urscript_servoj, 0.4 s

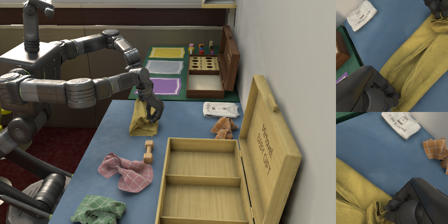R joints 106 21 -100 83 -99 70 -121, 573 -41 835, -30 0 -96, 95 12 -29, 0, tips 13 39 125, 20 50 126, 2 49 126, -13 47 121, -28 49 109. L joints 103 48 -95 109 76 -73 57, 496 173 828, -30 0 -96, -95 12 29, 0, tips 13 -41 125, 21 -51 126, 4 -51 126, -13 -48 122, -28 -49 109. Torso joints 182. Base. Camera 767 -1340 1561, -8 88 -47, 100 8 -1
servoj([1.8525, 0.3713, -1.7457, 1.4535, -1.7252, 1.2264, -2.1163]) # right
rq_move(255) # right
set_thumb([0.013, 0.039, 0.125]) # right
set_index([0.020, 0.050, 0.126]) # right
set_middle([0.002, 0.049, 0.126]) # right
set_ring([-0.013, 0.047, 0.121]) # right
set_little([-0.028, 0.049, 0.109]) # right
servoj([1.7915, 0.8440, -1.6626, 1.9077, 1.3187, -1.2802, 0.9977]) # left
rq_move(255) # left
set_thumb([0.013, -0.041, 0.125]) # left
set_index([0.021, -0.051, 0.126]) # left
set_middle([0.004, -0.051, 0.126]) # left
set_ring([-0.013, -0.048, 0.122]) # left
set_little([-0.028, -0.049, 0.109]) # left
set_torso([0.182])
set_base([0.000, 0.000, 0.0000])

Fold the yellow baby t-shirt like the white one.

servoj([1.8518, 0.3654, -1.7437, 1.4379, -1.7214, 1.2270, -2.1268]) # right
rq_move(192) # right
set_thumb([0.015, 0.027, 0.124]) # right
set_index([0.021, 0.067, 0.125]) # right
set_middle([0.004, 0.066, 0.125]) # right
set_ring([-0.012, 0.063, 0.122]) # right
set_little([-0.028, 0.064, 0.110]) # right
servoj([1.7929, 0.8397, -1.6608, 1.9006, 1.3219, -1.2822, 0.9942]) # left
rq_move(197) # left
set_thumb([0.015, -0.028, 0.124]) # left
set_index([0.021, -0.066, 0.126]) # left
set_middle([0.004, -0.065, 0.125]) # left
set_ring([-0.013, -0.063, 0.122]) # left
set_little([-0.028, -0.066, 0.110]) # left
